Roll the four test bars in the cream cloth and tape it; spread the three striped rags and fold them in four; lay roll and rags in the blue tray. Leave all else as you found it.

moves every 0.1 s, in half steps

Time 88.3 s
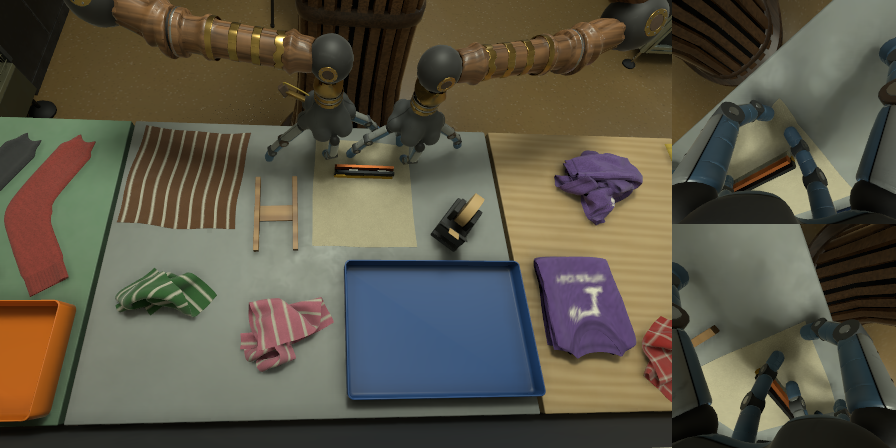C568 R508694380500600500595500532195t500359658i545500679m500640660r487500679e407613400 L559697380500600501599499514195t500642658i533500680m500360660r487500679e658619412

Li494500500r495500502
Li494500500r496500502
Li494500500r497500502
Li494500500r498500502
Li494500500
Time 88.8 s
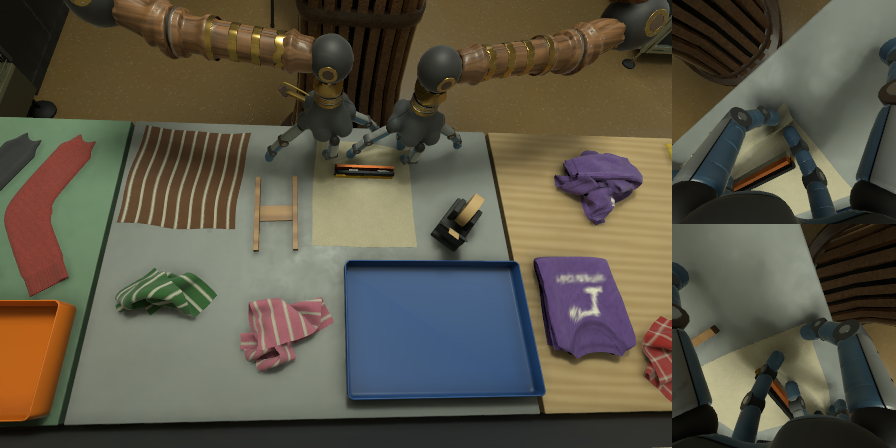C568 R508694380500600500595500532195t500359658i545500679m500640660r487500679e407613400 L559697380500600501599499514195t500642658i521500679m500360660r488500679e658619412

Li494500500r498500501
Li494500500
Li493500499r497500501
Li492500498r496500501
Li491500497
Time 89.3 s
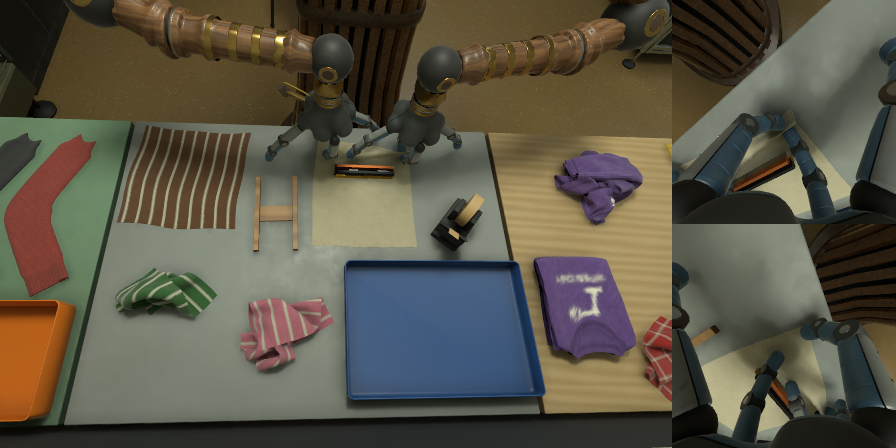C568 R508694380500600500595500532195t500359658i545500679m500640660r487500679e407613400 L559697380501600500599499514195t500642658i510500677m500360660r488500678e658619412

Li491500496r495500502
Li494500497r495500503
Lr496500503
Lr498500502
R499502502 Lr499501502
R499506502 Lr500501502
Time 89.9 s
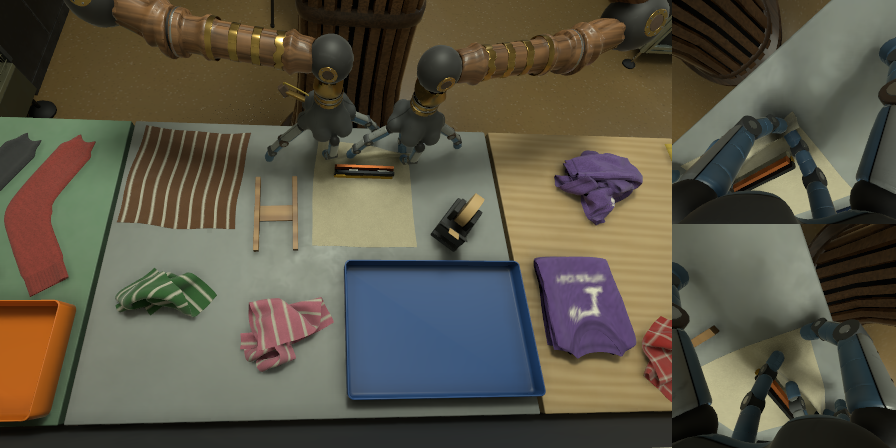C568 R508695380500600500595500532195t500359658i545500679m500640660r487500679e407613400 L559697380501600500599499514195t500642658i507500676m500360660r488500679e658619412

R501510503
R501510503
R501510503 Lr498501501
R499508502 Lr497500500
R499504502 L501506503500500500500r494500501
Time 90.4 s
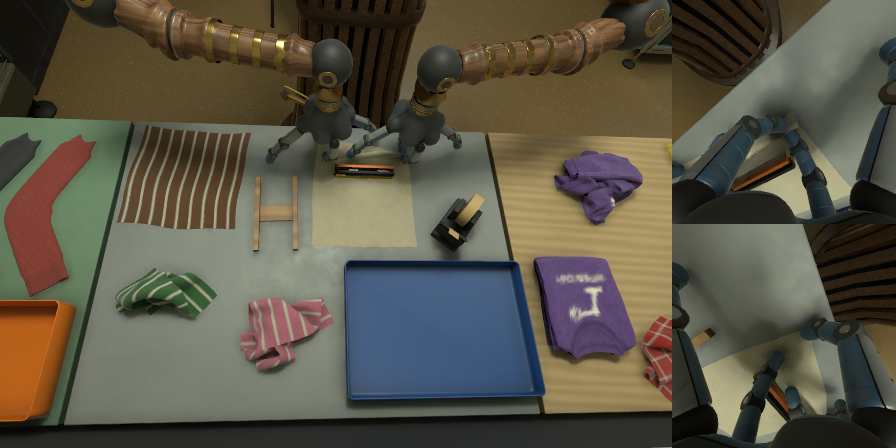C568 R508697380500600500595500532195t500359658i544500679m500640660r488500678e407614400 L559697380501600500599499514195t500642658i507500676m500360660r488500679e658619412

Lr494500501
hold
R500502500 L500502500
Ri497500501 Lr497501503
Lr501501501
Lr503500501
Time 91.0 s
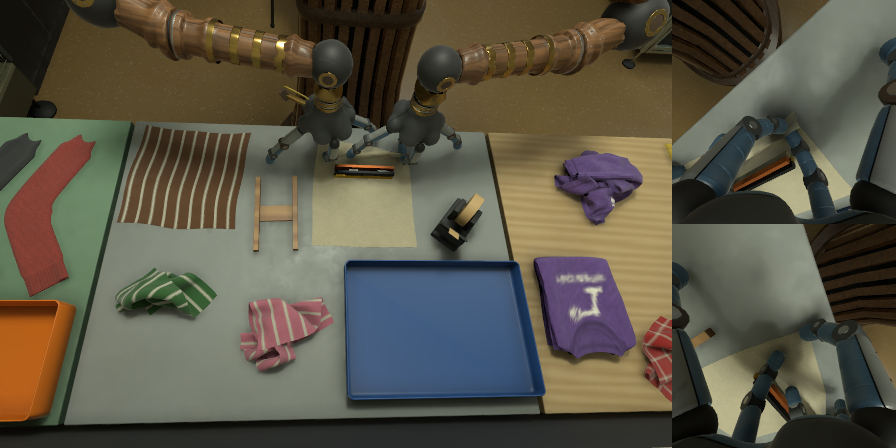C568 R508697380500600501595500532195t500359658i542500679m500640660r488500678e407614400 L559697380500600500599500514195t500642658i506500676m500360660r487500679e658619412

Ri497500501 Lr504500500
Ri497500501 Lr504500500
Ri497500501
Ri497500501 Lr502500500
Ri497500501 Lr500500499
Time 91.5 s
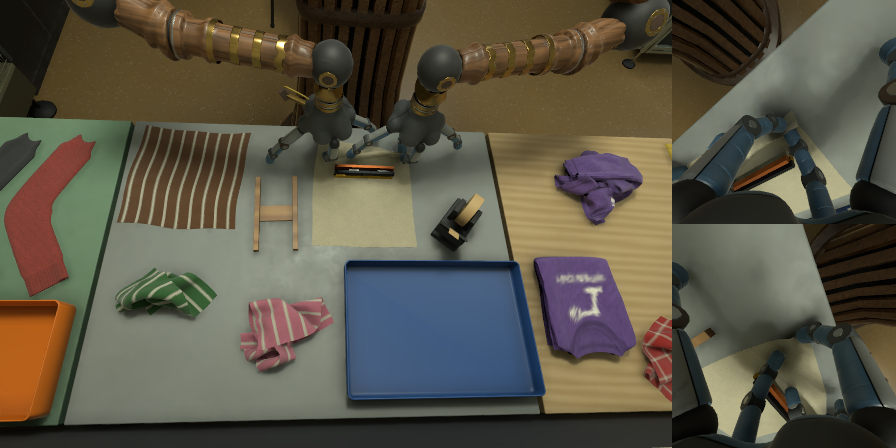C568 R508697380500600501595500532195t500359658i537500679m500640660r488500678e407614400 L559697380501600500599500514195t500642658i508500677m500360660r489500679e658619412

Ri497500500 Lr497499500
Ri497500500 Lr494499501
Ri497500500 Lr495499501
R499502502i497500500
Ri497500500
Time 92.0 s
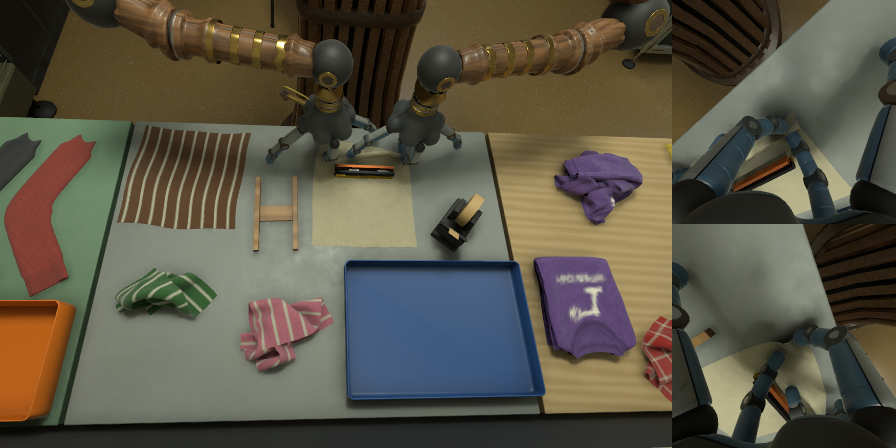C568 R508697380500600501595500532195t500359658i531500679m500640660r488500678e407614400 L559697380501600500599499514195t500642658i506500675m500360660r487500678e658619412

Ri497500500 Lr498500502
Ri497500500 Lr502500501
Ri497500500 Lr506500499
Ri497500500 Lr506500499
Ri497500500
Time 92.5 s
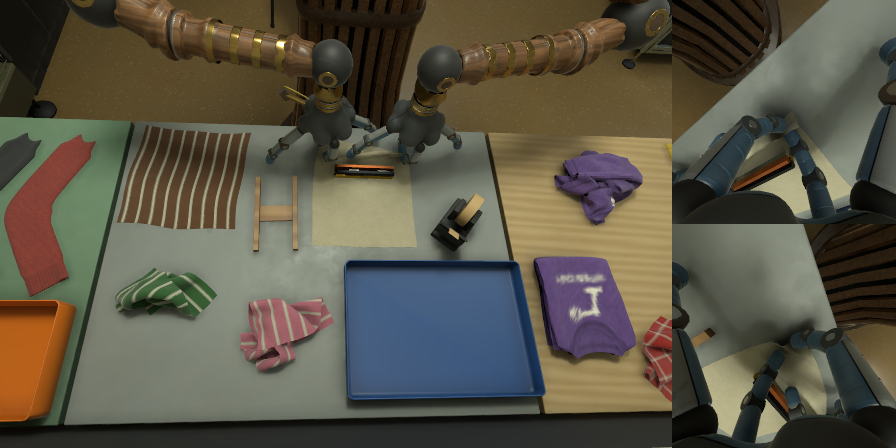C568 R508697380500600500595500532195t500359658i527500678m500640660r488500678e407614400 L559697380501600500599499514195t500642658i507500676m500360660r488500679e658619412

Ri497500500 Lr504500499
Ri497500500 Lr503500499
Ri497500500 Lr502500499
Ri497500500 Lr500500499
Ri497500500 Lr498500499
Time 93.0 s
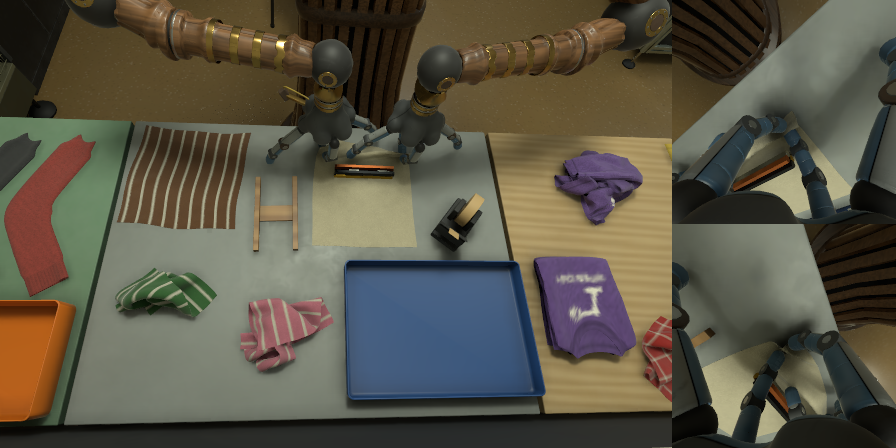C568 R508697380500600500595500532195t500359658i522500678m500640660r488500678e407614400 L559697380501600500599499514195t500642658i507500676m500360660r488500679e658619412

Ri497500500 Lr496500500
Ri497500500
Ri497500500 Lr499500501
Ri497500500 Lr501500501
Ri497500500
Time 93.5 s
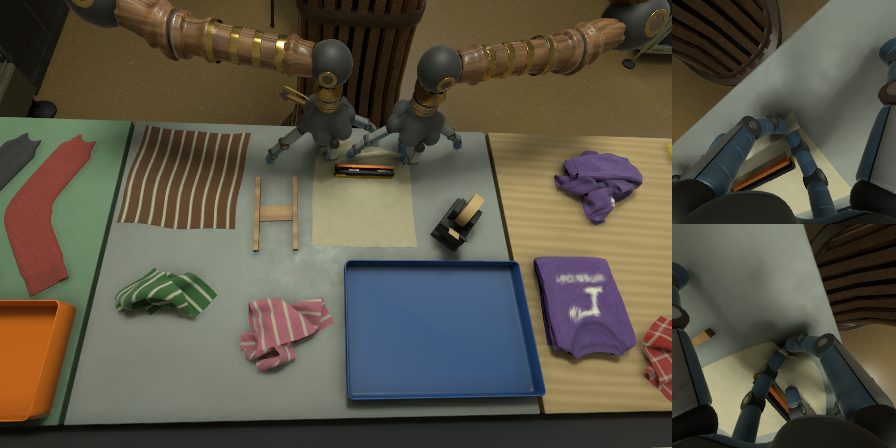C568 R508697380500600500595500532195t500359658i517500678m500640660r488500678e407614400 L559697380501600500599499514195t500642658i506500676m500360660r487500678e658619412

Ri497500499 Lr503500500
Ri496500499 Lr504500500
Ri496500499
Ri496500499
Ri495500498 Lr502500500
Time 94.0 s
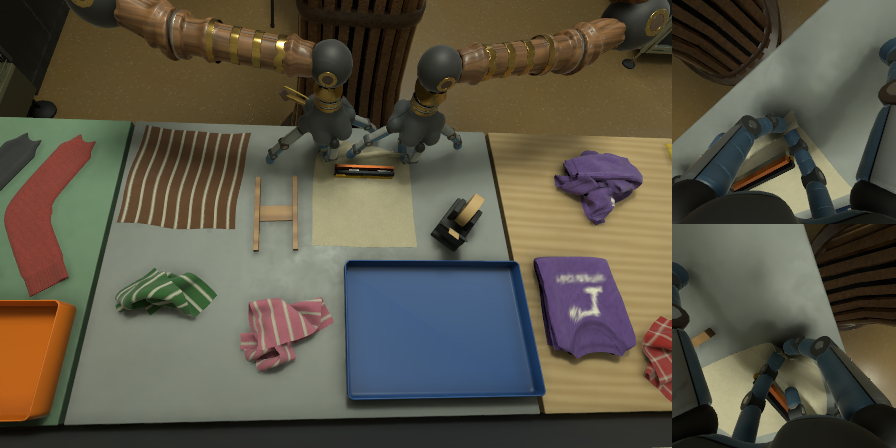C568 R508697380500600500595500532195t500359658i512500677m500640660r489500678e407614400 L559697380501600500599500514195t500642658i508500677m500360660r489500679e658619412

Ri495500498 Lr501500499
Ri495500498 Lr499500499
Ri495500497 Lr496500500
Ri495500497 Lr496500500
Ri495500497
Lr499500501
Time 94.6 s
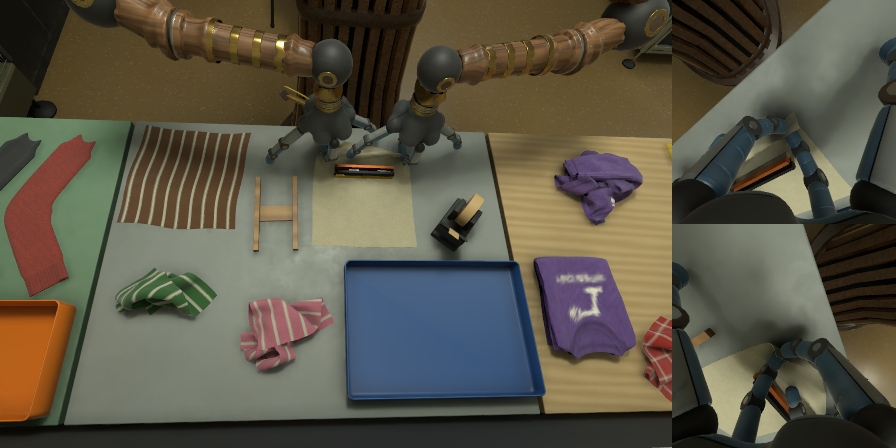C568 R508697380500600500595500532195t500359658i507500674m500640660r488500678e407614400 L559697380501600500599499514195t500642658i506500676m500360660r487500678e658619412

Lr501500501
Ri495500498
R499500502 Lr504500500
R500494500i495500497 L501496503r505500500
R500490500502500501500i494500496 L502490501502500501500r505500499
R501484498i494500496 L501486498504500502500r502500499
R501482498504500502500i495500497 L501482498r500500499
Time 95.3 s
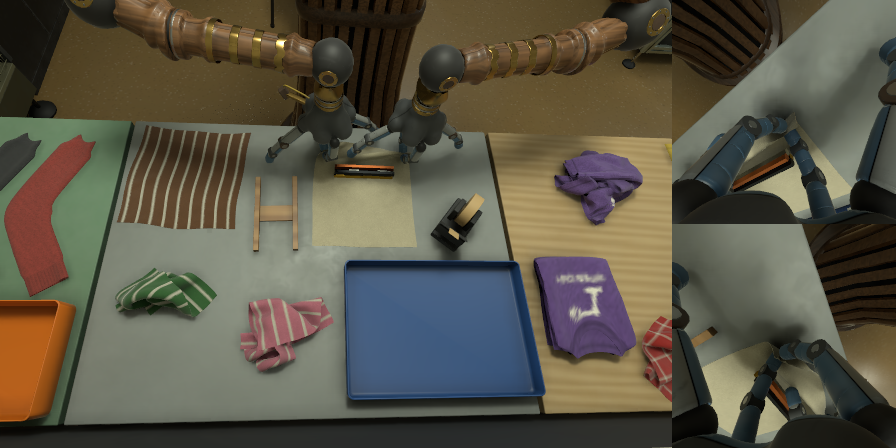C568 R508695380500600501595500532195t500359658i504500673m500640660r486500680e407614400 L560696380500600501599500514195t500642658i507500676m500360660r488500680e658618411

R500480496i495500497 L501480498504500500500
R500482496504500502500 L500482496504498500500
R501484492507500503500 L499484491508498501500
R501486487511500505500 L501484487513500501500
R501486483513500505500 L501484483513500501500
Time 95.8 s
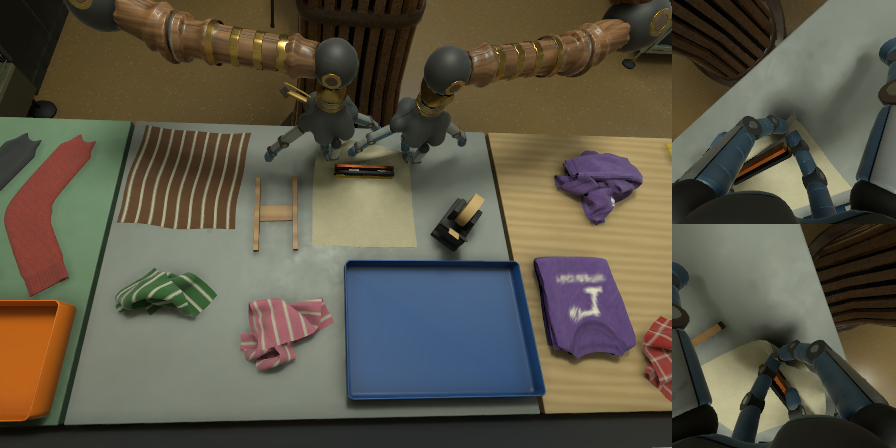C568 R508691377497600507595500532195t500359658i503500673m500640660r485500680e409613396 L560691378499600508599499515195t500642658i506500676m500360660r487500680e657618409

R501486481511500505500 L501486483510500502500
R502488486510500502500 L500490485510500502500
R501492492506500500500 L500492489
L499496497502500501500
L499498502
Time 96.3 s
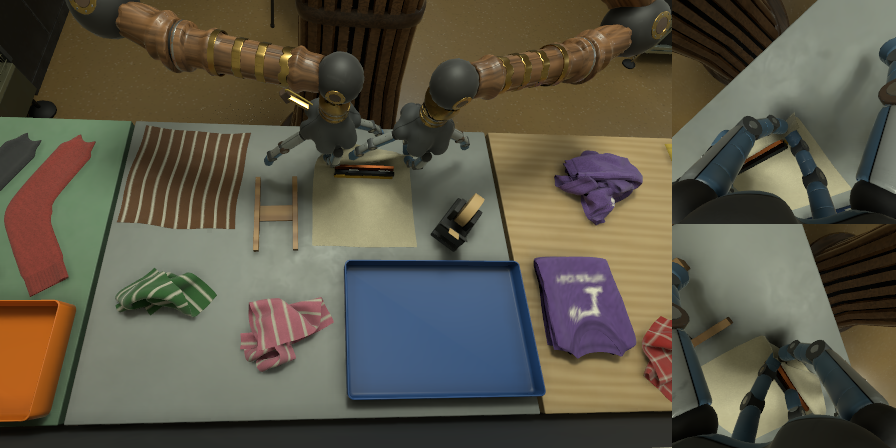C568 R508688374495599515595500532195t500359658i503500673m500640660r485500680e412612393 L560688374498599515599500515195t500642658i506500676m500360660r487500680e655618407

hold
hold
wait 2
R498500499
hold
hold
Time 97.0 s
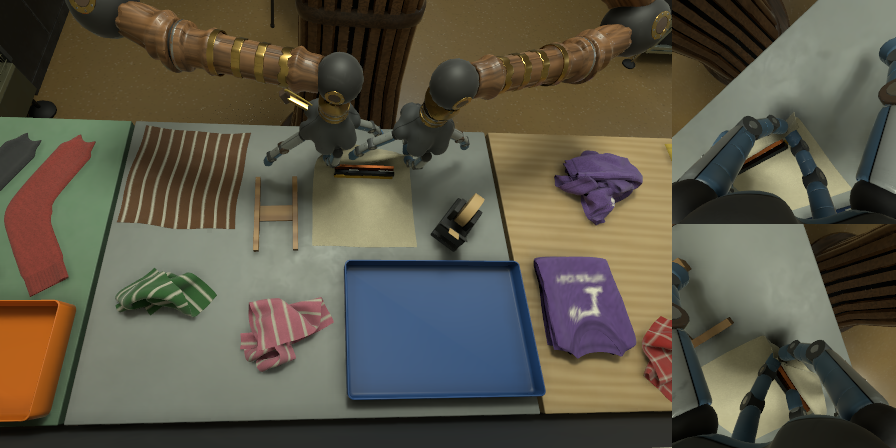C568 R508688374495599515595500532195t500359658i503500673m500640660r485500680e412612393 L560688374498599515599500515195t500642658i506500676m500360660r487500680e655618407

hold
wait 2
R500500496504500502500 L500498494504500500500
R498498488509500504500 L502498486510500502500
R497496481513500505500 L502498479513500501500
R498496480513500505500 L504498476514500502500
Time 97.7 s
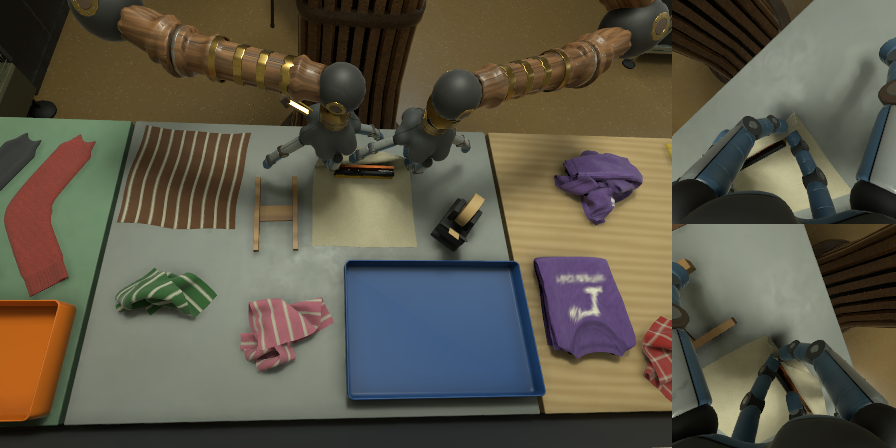C568 R508688371493598521595500532195t500359658i503500673m500640660r485500680e414612390 L560688372498598521599499515195t500642658i506500676m500360660r487500680e654618405

R498498480513500505500 L502498475514500502500
R500498480514500504500 L501498477514500504500
R499500482514500504500 L501500481514500504500
R501504483513500505500e525486467 L502504484514500502500
R501508483513500505500e526480459 L501508483514500502500
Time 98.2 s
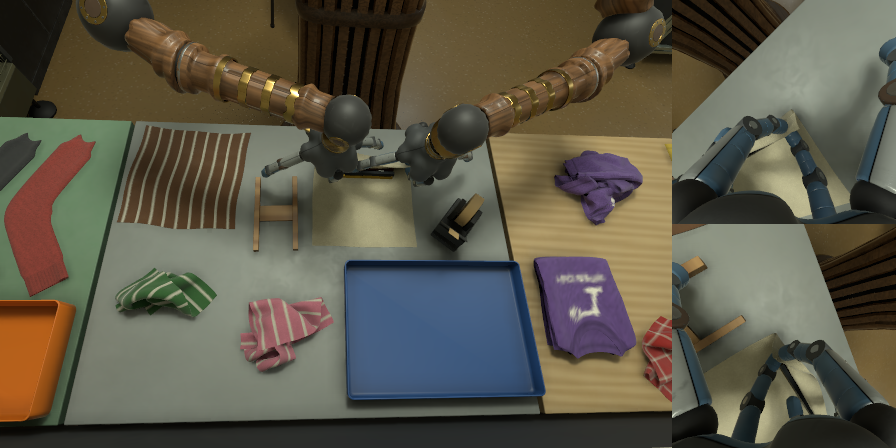C568 R507688366489594533595500532195t500359658i503500673m500640660r485500680e420610384 L560688366496594535599499514195t500642658i506500676m500360660r487500680e650617399

R501510483513500505500e524480462 L501510483512500503500
R500512485512500503500e525488471 L500512485512500503500
R501510487510500502500e526496480 L501512487510500502500
R500508489507500503500 L499510491508498501500
R500506494506500502500 L500508494506498500500
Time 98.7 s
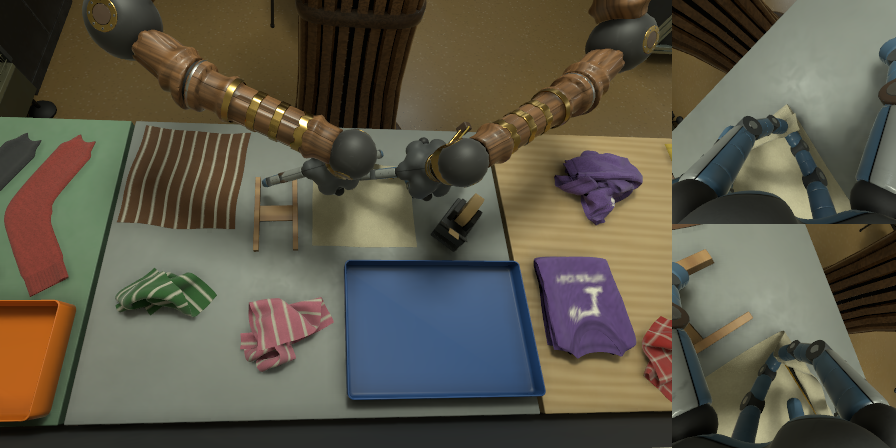C568 R507691362485589543595500532195t500359658i503500672m500640660r485500680e426608377 L560691362494589545599500515195t500642658i506500676m500360660r487500680e645618395

R501504498
hold
hold
hold
hold
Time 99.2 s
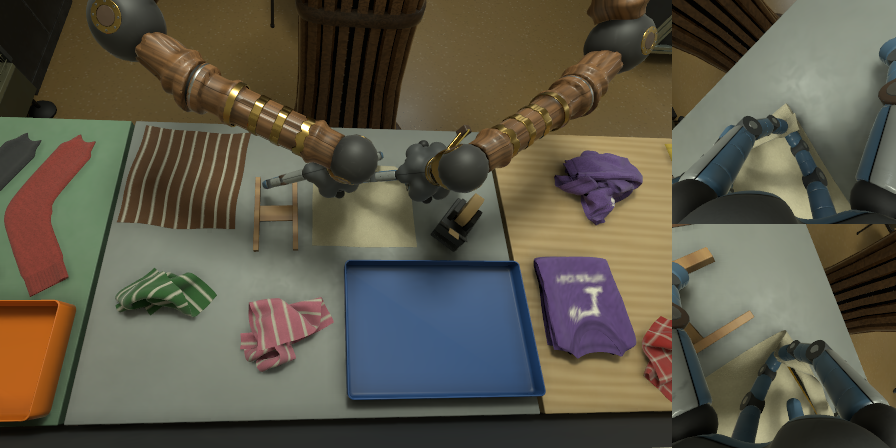C568 R508692362485588544595500532195t500359658i502500672m500640660r485500680e427608376 L560692361493588547599500515195t500642658i506500676m500360660r487500680e645618395

R499502497 L499502497
R498504495 L500504496
R499506493 L500504496
R500504494 L501504498
L500502500
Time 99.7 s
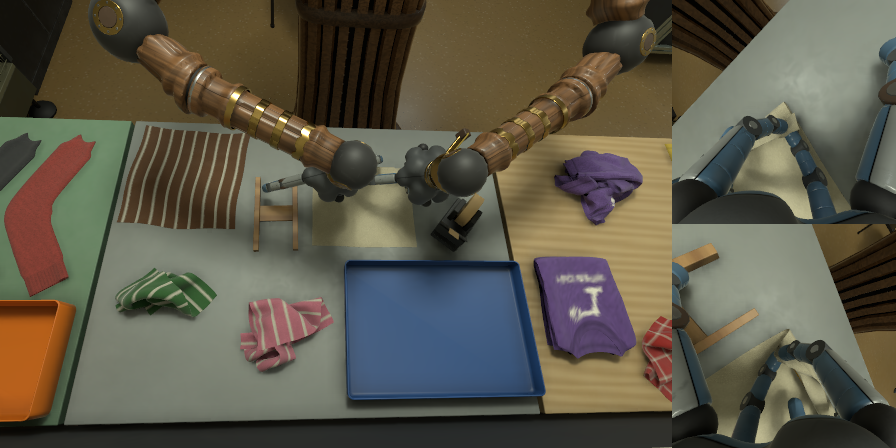C568 R507693360485588545595500532195t500359658i502500672m500640660r485500680e428608376 L560693360493588547599500515195t500642658i506500676m500360660r487500680e644618394

hold
R499500502
hold
Li502500502r494500501
hold
Lr494500501
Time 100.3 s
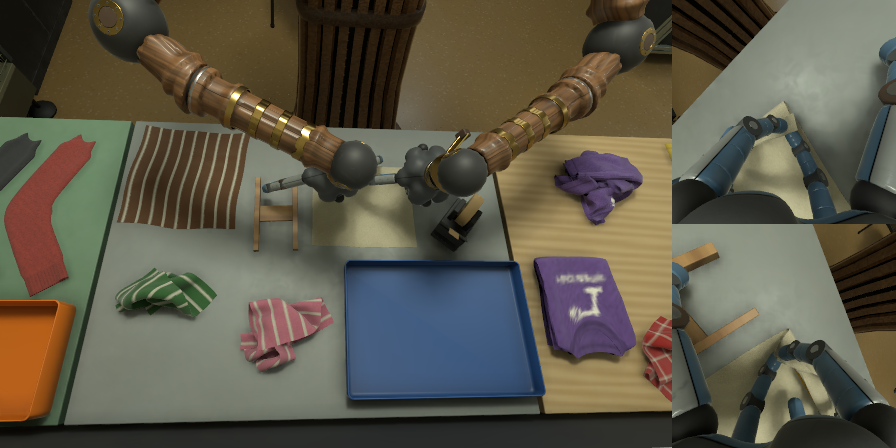C568 R507693360485588544595500532195t500359658i502500672m500640660r485500680e428608376 L560693360493588547599500515195t500642658i507500677m500360660r483500680e644618394

Lr494500500
Lr494500500
Lr494500500
Lr494500500
R499498502
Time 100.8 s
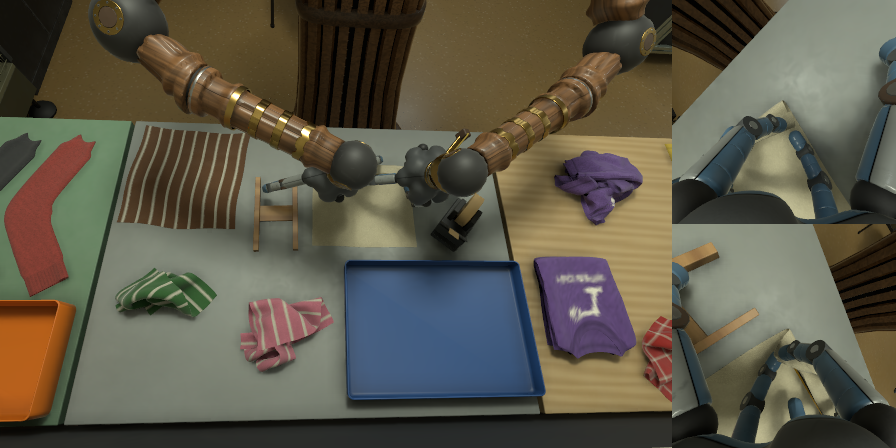C568 R507693360485588544595500532195t500359658i502500672m500640660r485500680e428608376 L560693360493588547599500515195t500642658i508500678m500360660r476500680e644618394

Lr498500499
hold
hold
Ri501500502r497500500
hold
Ri502500502r497500500
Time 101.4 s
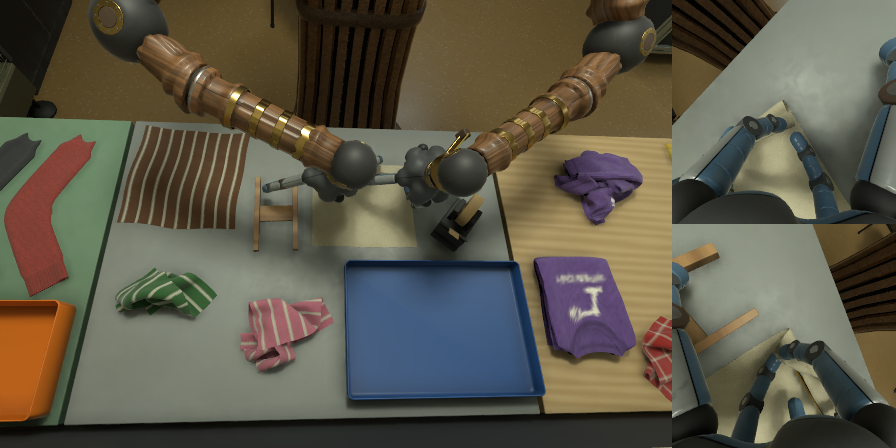C568 R507693360485588544595500532195t500359658i503500674m500640660r483500680e428608376 L560693360493588547599500515195t500642658i508500678m500360660r473500679e644618394

Ri503500502r497500500
Ri503500502r497500500
Rr497500500
Ri502500502r497500500
Rr497500500
Rr497500500
Rr497500500
Rr497500500
Rr497500500
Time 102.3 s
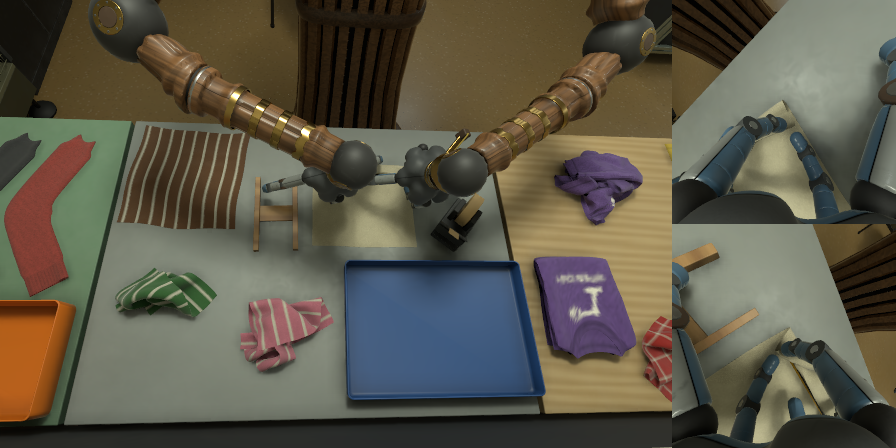C568 R507693360485588544595500532195t500359658i508500678m500640660r475500680e428608376 L560693360493588547599500515195t500642658i508500678m500360660r473500679e644618394

Rr497500500
Rr497500500
Rr497500500
R501498503r497500500
hold
Rr499500499
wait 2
R498486499498500499500 L500488500496502498500t500472516i537500507m500552519r457500502
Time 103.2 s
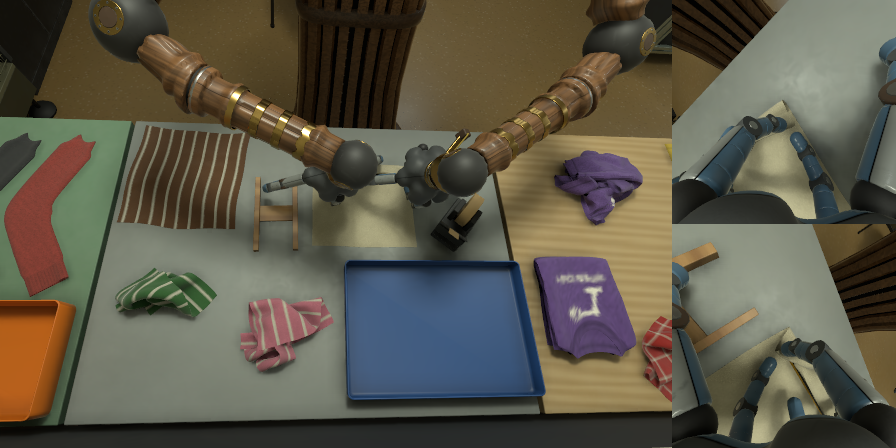C568 R508693360485588544595500532195t500359658i508500678m500640660r471500679e428608376 L560693360493588546599500515195t500641659i509500678m500362662r472500679e644618394

R499474497494500498500 L501474498494502500500t500451521i582500502m500547519r444500502
R497464497491498496500 L501464498491502501500t500465515i580500500m500534512r448500500e520476484
R497460497491498496500 L503460497489504500500t500487505i559500495m500503502r446501494e528460475
R499462497491498496500 L505456498489504500500t500505501i534500495m500490500r449501490e524462478
R500466500491498496500 L504454500491504501500t500509500i521500497m500487500r473500496
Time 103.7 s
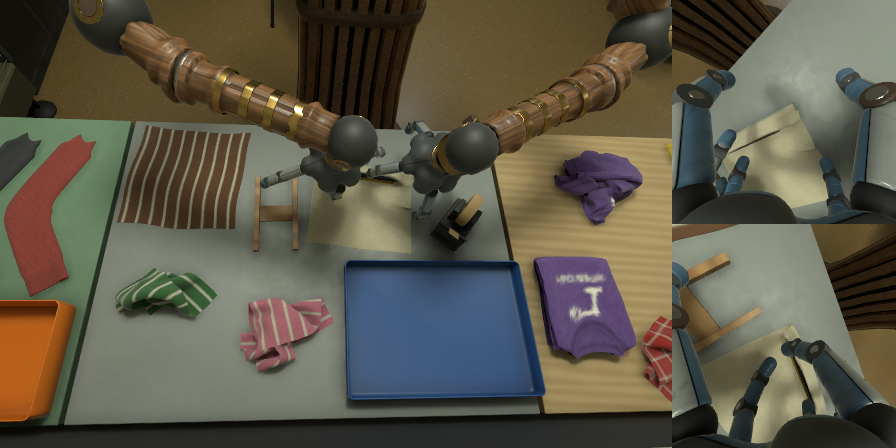C568 R507683358488592536594499533195t500359658i508500678m500640660r471500679e423605376 L561683359495592538599501512188t500604679i602500680m500396679r388500676e650611391

R499470502491494496500 L510454502488510502500t500507500r494500500
R496474505490492494500 L517452505486518503500t500503500r506500503
R495478507488490493500 L527450507486520503500t500501500i501500500
R496480509488490493500 L536450508488520504500
R496482509488490493500 L544450508488518504500r501500501
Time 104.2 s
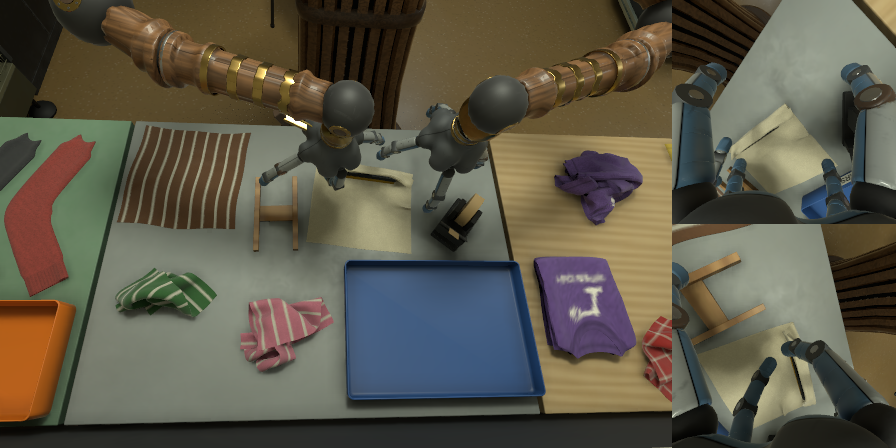C568 R507677359491596525591498541195t500359658i508500678m500640660r470500679e417602378 L568670359497596526600504495195t500610679i610500679m500390679r390500678e659604393

R494482508490490494500 L550450510488518502500
R494484510492490494500 L553452509490518502500
R495486511490492494500 L553456507490518502500
R497488512490492494500 L551462508488518502500
R496488514489490495500 L549468507488518502500
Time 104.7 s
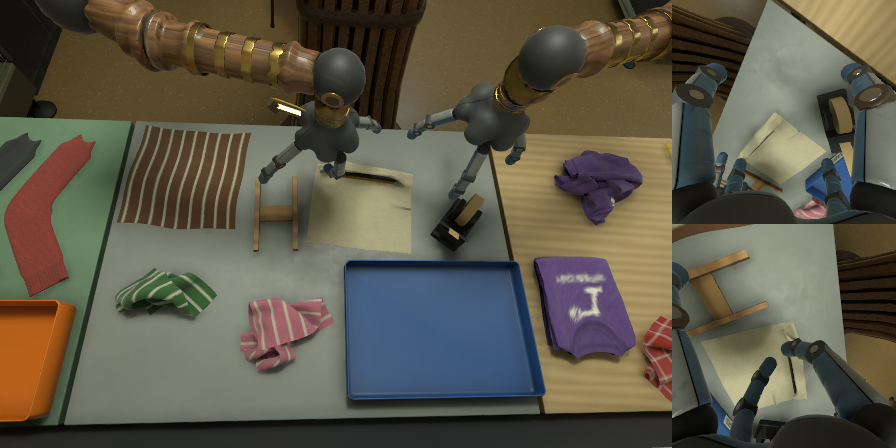C568 R506674361495599515587497549195t500359658i508500678m500640660r470500679e410600381 L582658361498599515597505477195t500610679i610500679m500390679r390500679e673595400

R498490514487488495500 L546472504491518501500
R501490513486486496500 L547476502494518500500
R503492514484484498500 L547480502492520499500
R506494516484484498500 L549480503491522501500
R507494520484484498500 L548480505491522501500
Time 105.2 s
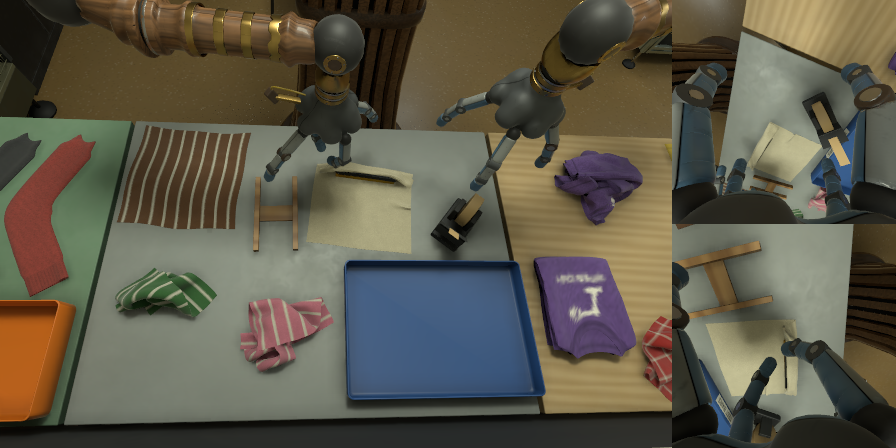C568 R507672364496600502580502560195t500359658i508500678m500640660r470500679e407598382 L594653361500600508592503461195t500610679i610500679m500390679r390500679e683586409

R509494519484484498500 L548482505492522499500
R508494516484484496500 L542486502492520499500
R506496516486486496500 L538488503494516500500
R504496512490490498500 L529492503496512500500
R504498510492492499500 L521494502496510500500
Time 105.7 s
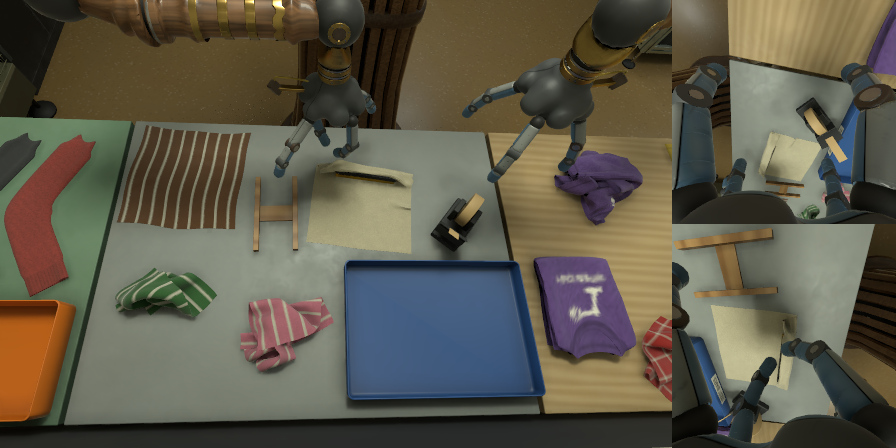C568 R509671367500599487571509570195t500359658i507500678m500640660r470500679e406596382 L606650361500600501583500444195t500610679i610500679m500390679r390500679e691578419

R501498507 L510496502
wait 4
R499500502
hold
L497498501
hold
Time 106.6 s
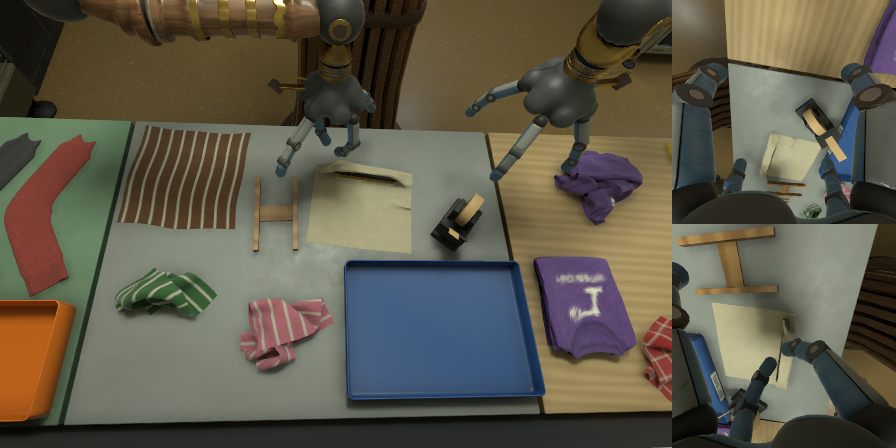C568 R510671368500599486570510571195t500359658i507500678m500640660r470500679e406596381 L607649361500600500582500443195t500610679i610500679m500390679r390500679e692577421

hold
hold
Rt500501501i505500502m500498501r496500502
Rt500509507i530500509m500491506r477500506
Rt500520515i563500511m500481513r448500507
Rt500526517i578500504m500475516r436500501
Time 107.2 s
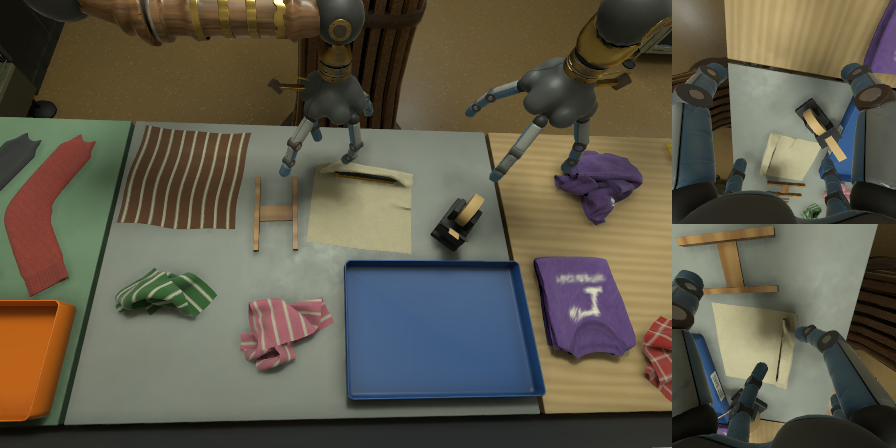C568 R510671368500599486570510571195t500373670i549500689m500628669r435500687e406596381 L607649361500600500582500443195t500610679i610500679m500390679r390500679e692577421

Rt500522513i568500495m500478513r443500494
Rt500513506i547500490m500486507r466500492
hold
hold
hold
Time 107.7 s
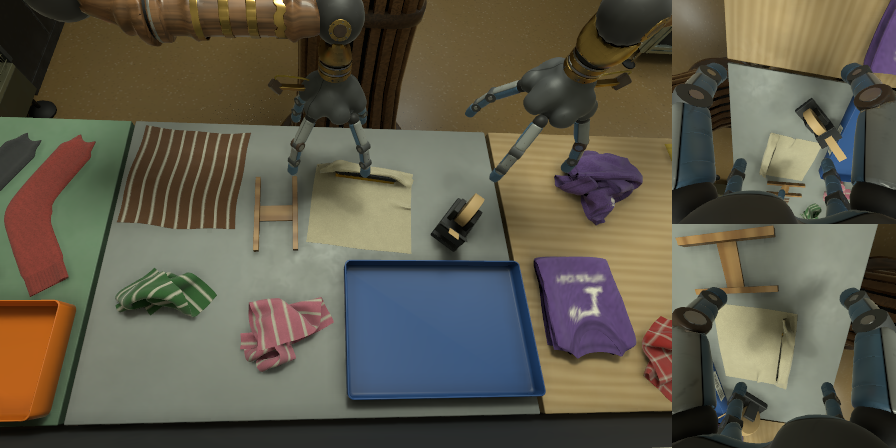C568 R510671368500599486570510571195t500390679i609500680m500610679r390500679e406596381 L607649361500600500582500443195t500610679i610500679m500390679r390500679e692577421

R501500503t500511500i496500499m500494500r505500500
R506500502t500514500i489500499m500489500r511500500
R509500504498500499500t500512500m500489500r512500500
R511502505t500506500i490500500m500489500r511500500
R511502505497500501500t500504500i488500500m500489500r511500500
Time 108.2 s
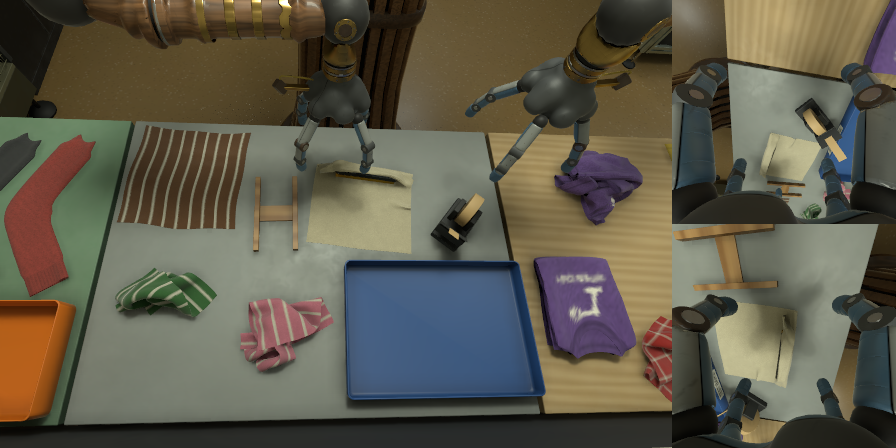C568 R512671368500599485570511571169t500406679i596500679m500595679r405500679e408597381 L607649361500600500582500443195t500610679i610500679m500390679r390500679e692577421

R512502503496500500500t500504500i488500500m500489500r511500500
R514502504t500505500i489500500m500489500r511500500
R514502504498500499500t500507500i488500500m500489500r511500500
R514502502496500498500t500507500i488500500m500489500r511500500
R516504504496500500500t500508500i488500500m500489500r511500500
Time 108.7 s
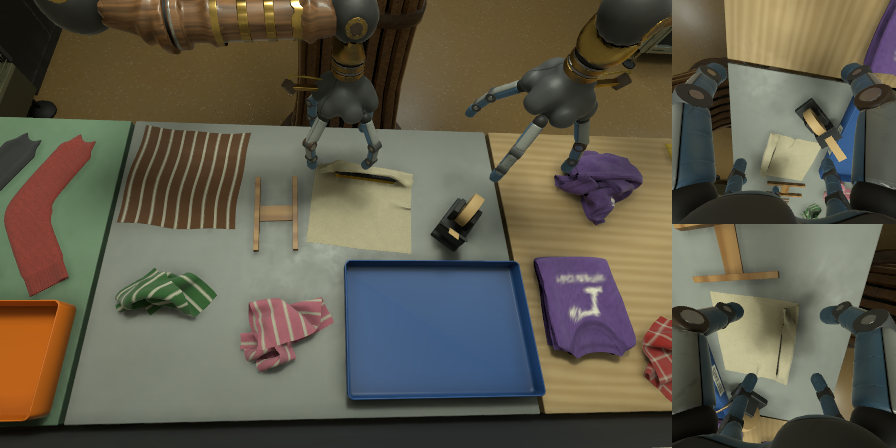C568 R516672368500598482570513570142t500416679i576500679m500578679r423500679e412599379 L607649361500600500582500443195t500610679i610500679m500390679r390500679e692577421

R517504505496500500500t500508500i488500500m500489500r512500500
R517504505t500509500i488500500m500488500r512500500
R516504502496500498500t500509500i488500500m500488500r512500500
R516504502496500500500t500509500i488500500m500488500r512500500
R516504504496500500500t500511500i488500500m500488500r512500500
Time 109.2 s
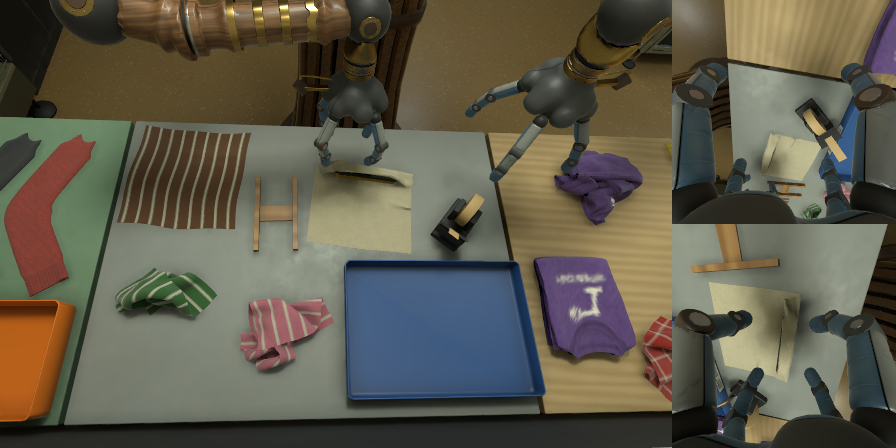C568 R521673369500598479570515570114t500428679i560500679m500562679r439500679e417602377 L607649361500600500582500443195t500610679i610500679m500390679r390500679e692577421

R516504504496500498500t500512500i488500500m500487500r512500500
R514504504496500498500t500512500i488500500m500487500r513500500
R514504504496500500500t500512500i488500500m500487500r513500500
R514504504496500500500t500513500i494500500m500494500r506500500
R512504503496500498500t500513500i495500500m500494500r505500500
